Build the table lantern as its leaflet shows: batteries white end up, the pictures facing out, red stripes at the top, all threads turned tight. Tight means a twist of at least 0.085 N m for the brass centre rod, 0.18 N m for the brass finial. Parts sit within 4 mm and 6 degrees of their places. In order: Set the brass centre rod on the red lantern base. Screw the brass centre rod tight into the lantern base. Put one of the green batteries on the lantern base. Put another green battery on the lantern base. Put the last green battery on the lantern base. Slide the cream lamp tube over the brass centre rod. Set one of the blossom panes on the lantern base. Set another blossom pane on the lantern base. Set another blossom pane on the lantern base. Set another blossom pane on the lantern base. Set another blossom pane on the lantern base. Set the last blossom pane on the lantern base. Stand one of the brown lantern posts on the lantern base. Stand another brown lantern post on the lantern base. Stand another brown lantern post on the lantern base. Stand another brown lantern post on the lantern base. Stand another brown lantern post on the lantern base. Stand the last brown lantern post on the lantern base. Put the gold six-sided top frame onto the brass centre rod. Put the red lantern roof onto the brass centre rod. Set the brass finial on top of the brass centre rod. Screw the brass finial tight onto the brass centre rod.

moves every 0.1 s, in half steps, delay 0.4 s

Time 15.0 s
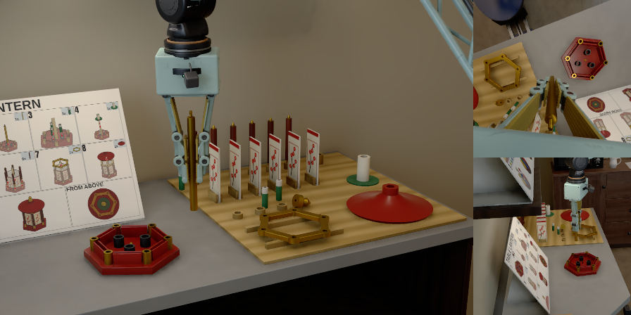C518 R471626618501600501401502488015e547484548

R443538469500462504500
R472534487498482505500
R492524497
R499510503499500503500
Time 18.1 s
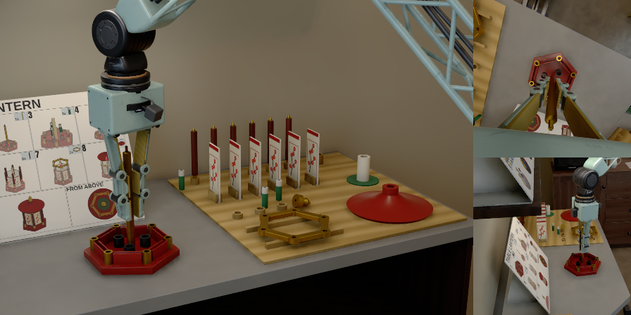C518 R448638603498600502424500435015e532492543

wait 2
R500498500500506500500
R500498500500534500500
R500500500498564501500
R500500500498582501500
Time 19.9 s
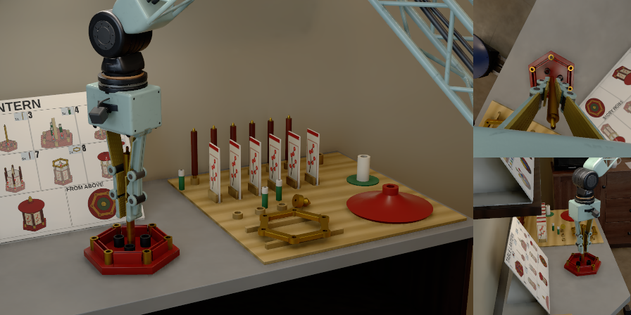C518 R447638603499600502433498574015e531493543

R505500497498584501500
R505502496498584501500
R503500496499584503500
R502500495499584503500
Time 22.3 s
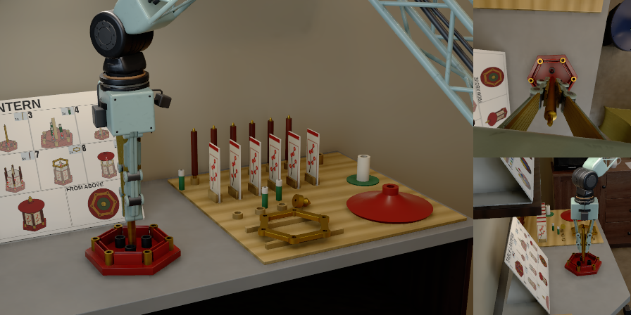C518 R448638603500600501519501402015e531493544

R494500501501516502500
hold
hold
R500500500500500500500
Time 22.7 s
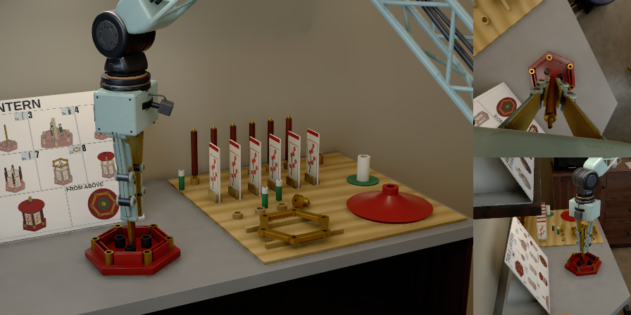C518 R448638603499600502468501405015e531493544

hold
hold
hold
R500500500500500500510
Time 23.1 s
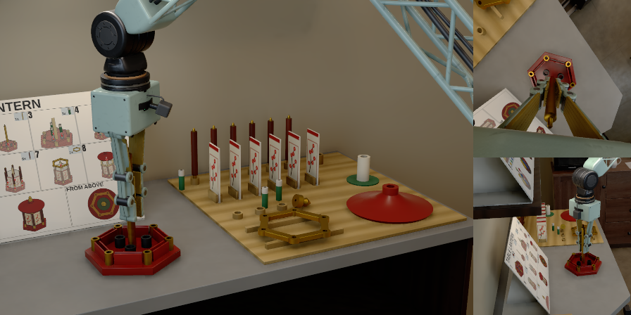C518 R448638603500600501461501408015e531493544

R500500500500500500509
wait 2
R498500501500494500500
R498500501501468502500
R498500501503440501500
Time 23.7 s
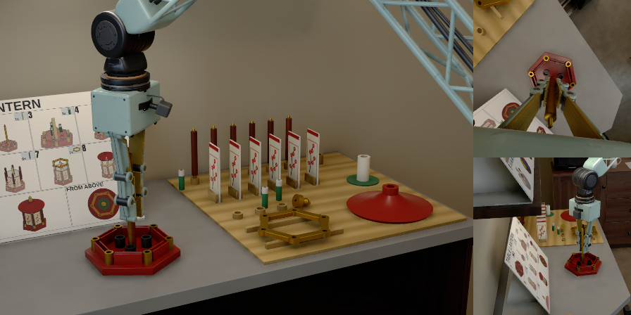C518 R448638603500600501461501408024e531493544

R498500501502426499500
R498500501501420497500
R498500501501418497500
R500500500502416499500
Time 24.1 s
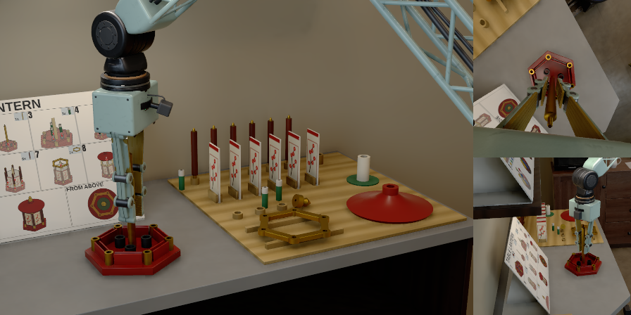C518 R448638603499600502482502402024e532492544

R500500500502414499500
R502500499501414497500
R500500500501414497500
R500500500501414497500
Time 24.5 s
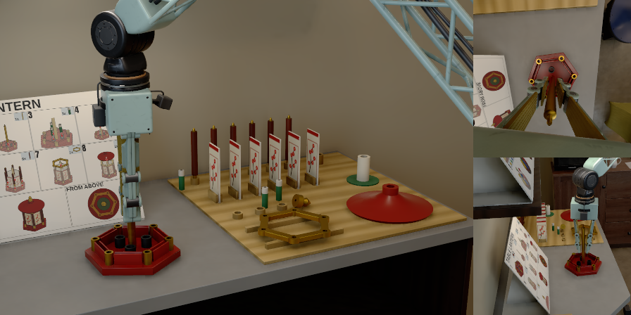C518 R448638603499600502540503408024e531492544

R500500500499414498500
R500500500499416498500
R500500500502416499500
R500500500502414499500
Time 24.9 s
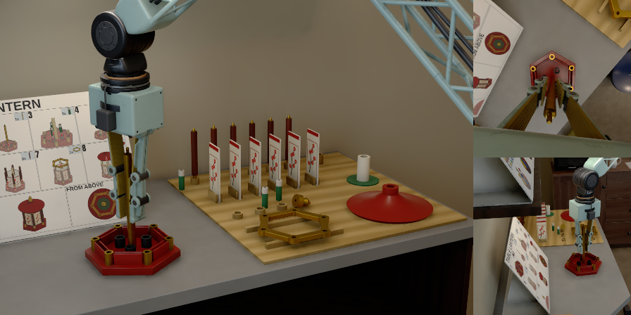C518 R448638603499600502586502450024e531492544

R500500500501414497500
R500500500501414497500
R500500500501414497500
R500500500502414499500
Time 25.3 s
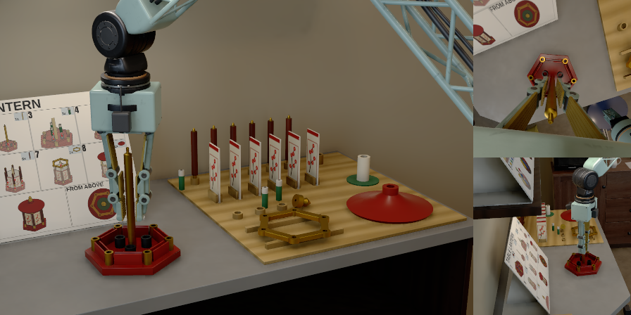C518 R448638603498600502600502501024e532492544

R498502501502414499500
R500500500501416497500
R500498500501416497500
R500500500501414497500
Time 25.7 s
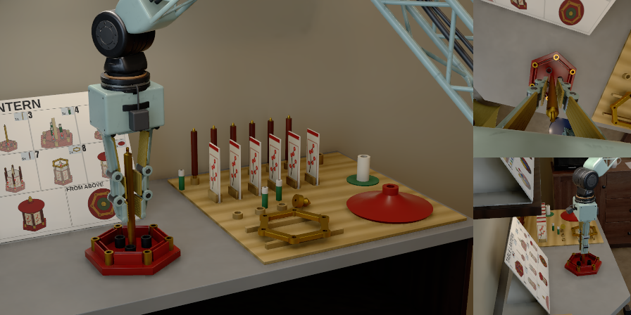C518 R448638603499600502575500566024e531492544

R502500499502414499500
R500500500502414499500
R500500500501416497500
R500500500501416497500
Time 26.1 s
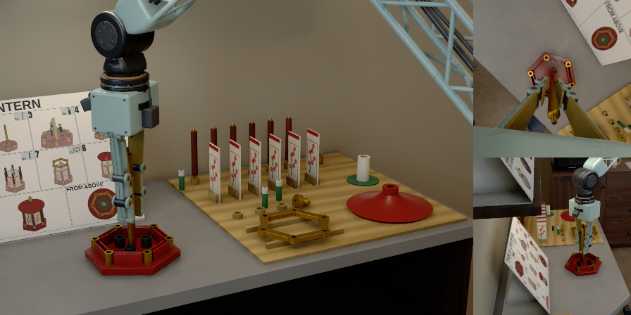C518 R448638603499600502530498595024e531493544

R500500500501414497500
R500500500502414499500
R500500500502414499500
R500500500501416497500
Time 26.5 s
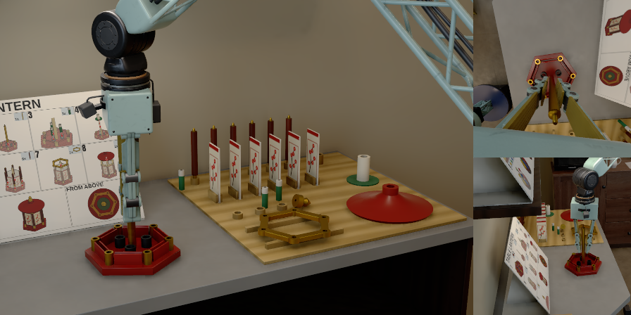C518 R448638603499600502468498595024e531492544

R500498500501416497500
R500500500501414497500
R502500499502414499500
R500500500502414499500
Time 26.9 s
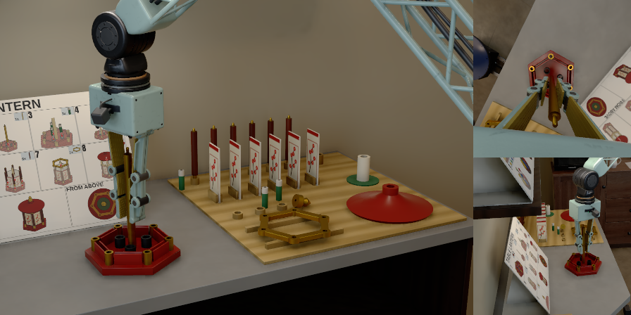C518 R448638603499600502414498552024e531492544

R500500500501414497500
R498500501501414497500
R500500500499416498500
R500500500499424498500
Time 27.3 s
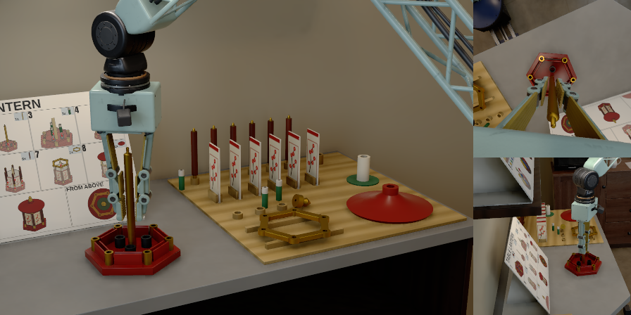C518 R448638603499600503400499492024e532492543

R500502500500452500500
R500502500
hold
hold
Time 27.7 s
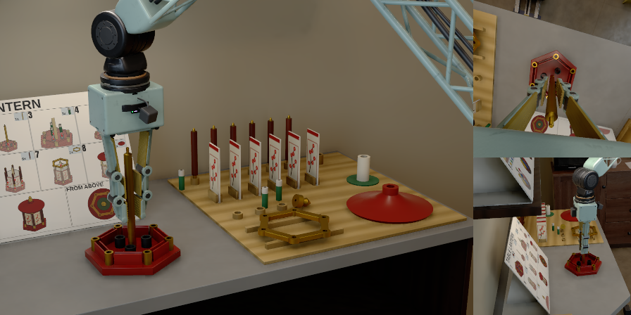C518 R448638603499600502423500437024e531493544

R500500500500500500476
hold
hold
hold
hold
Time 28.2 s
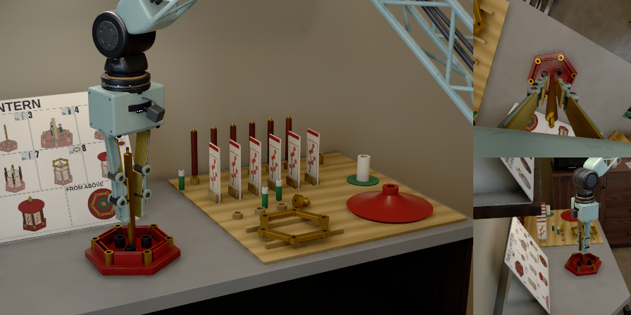C518 R448638603498600502428500431024e532492544

hold
R500500500500508500500
R500500500500538500500
R500500500500566500500
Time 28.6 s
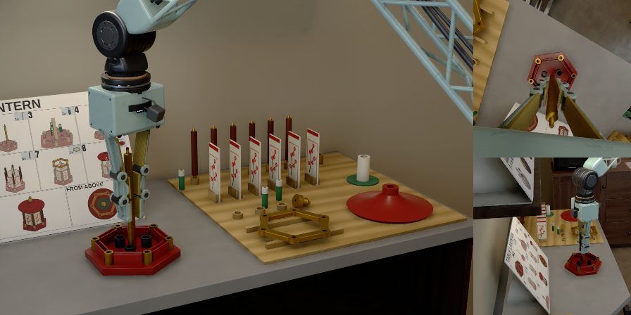C518 R448638603498600502428500431015e532492544

R500500500498580501500
R500500500499582503500
R500500500499584503500
R500500500499584503500
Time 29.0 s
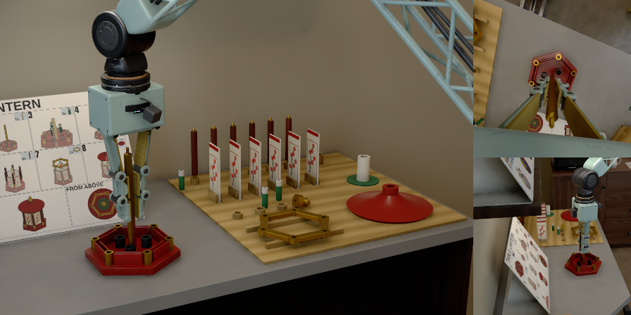C518 R448638603499600502413500451015e531493544

R500500500499582503500
R500500500499582503500
R500500500499582503500
R500500500500582504500
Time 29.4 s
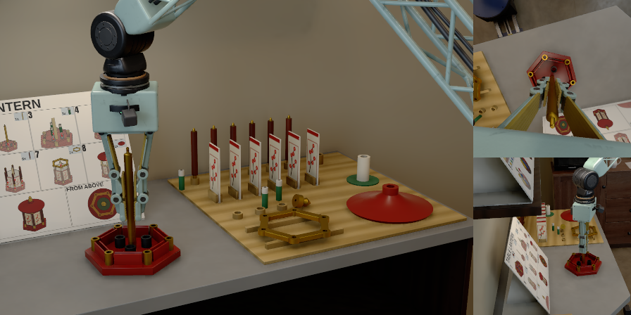C518 R448638603499600502400499509015e531493544

R500500500500582504500
R500500500500582504500
R500500500500582504500
R500500500500584504500
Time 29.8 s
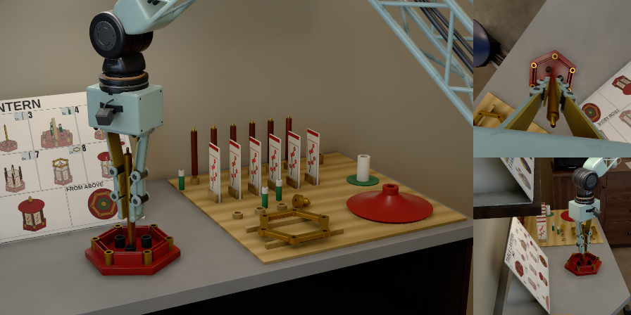C518 R448638603500600502423499564015e531493544

R500500500500582504500
R500500500500582504500
R500500500502582504500
R500500500501582502500
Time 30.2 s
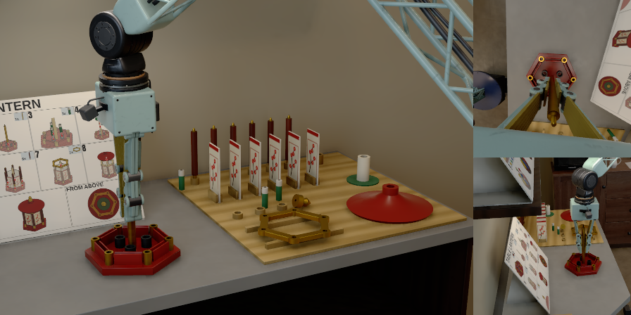C518 R448638603500600501473499596015e531493544

R500500500501582502500
R500500500499582503500
R500500500499584503500
R500500500499582503500
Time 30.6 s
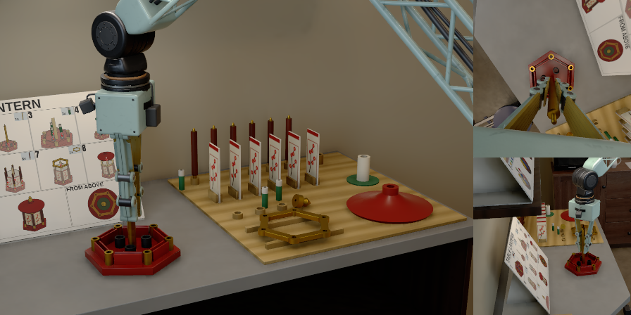C518 R448638603499600502525499597015e531493544

R500500500499582503500
R500500500499582503500
R500500500499582503500
R500500500499582503500
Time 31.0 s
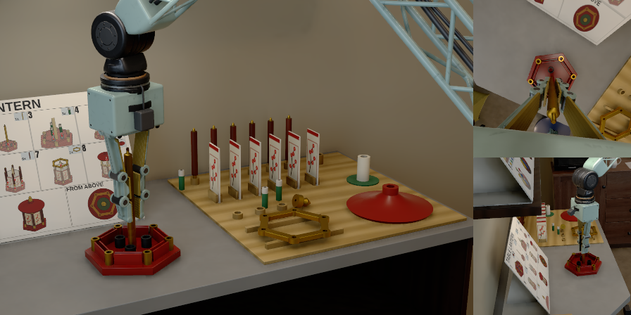C518 R448638603499600502580499560015e531493544

R500500500499584503500
R500500500499582503500
R500498500499582503500
R500498500500582504500
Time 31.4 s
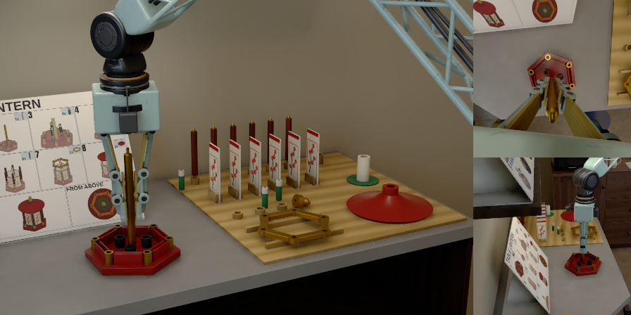C518 R448638603499600502600500504015e531493544

R500498500500582504500
R501498502500584504500
R500498500500582504500
R500498500500582504500
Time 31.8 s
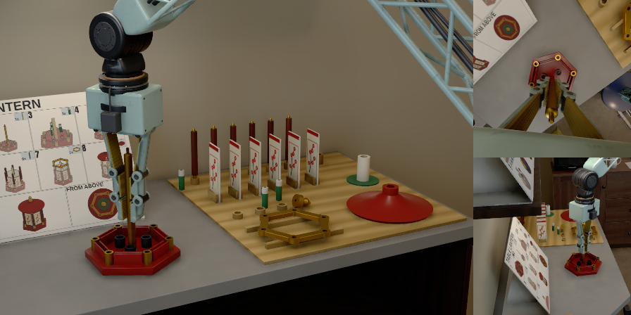C518 R448638603500600502585501447015e531493544

R500498500500582504500
R500498500500582504500
R500498500502582504500
R500498500502582504500
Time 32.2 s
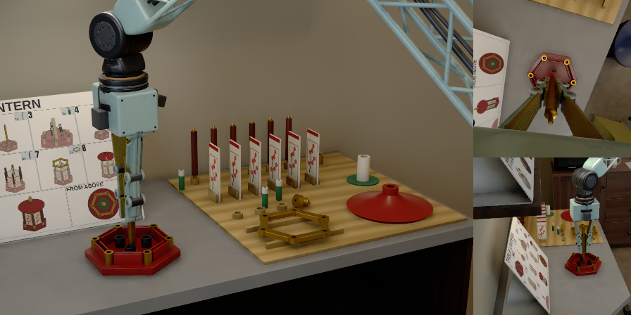C518 R448638603500600502546501411015e531493544

R500498500501576502500
R500498500501546502500
R500498500501516502500
hold
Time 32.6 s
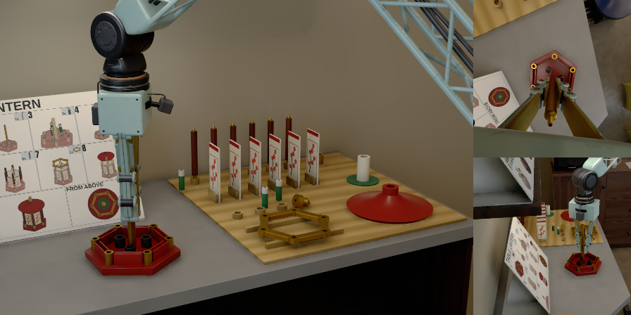C518 R448638603499600502488501401015e531493544

hold
hold
hold
hold
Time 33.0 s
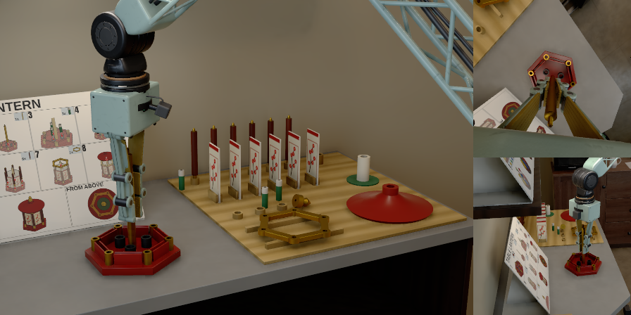C518 R448638603499600502461501408015e531493544

hold
R500496500500500500510
R500496500500500500509
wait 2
R500502500500492500500
R500502500502462499500
R500500500502432499500
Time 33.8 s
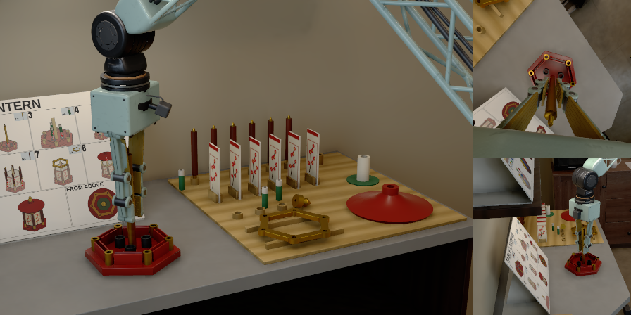C518 R448638603499600502461501408024e531492544

R500500500501416497500
R500500500501412497500
R500502500501414497500
R502500499502414499500
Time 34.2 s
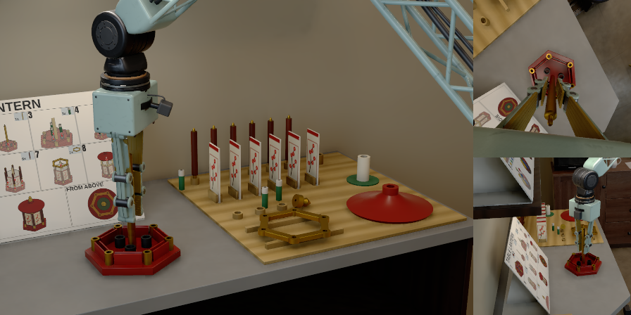C518 R448638603499600502485502401024e531492544

R500500500502414499500
R500500500501414497500
R498500501501414497500
R500500500501414497500
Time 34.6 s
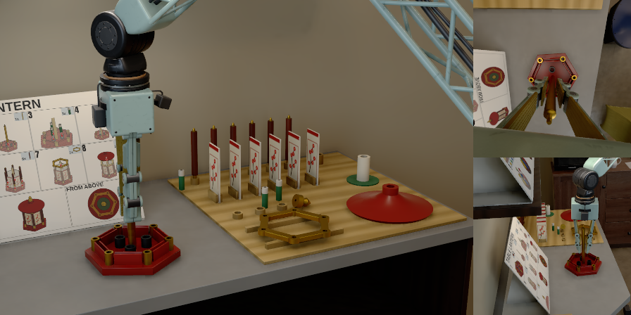C518 R448638603499600502539502408024e531493544

R502498499501414497500
R500500500501414497500
R500500500499416498500
R500500500499416498500
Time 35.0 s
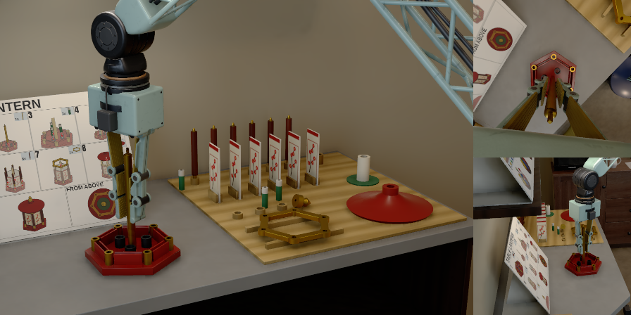C518 R448638603499600502590502455024e531492544

R500500500502414499500
R500500500502414499500
R500500500502414499500
R500500500501414497500
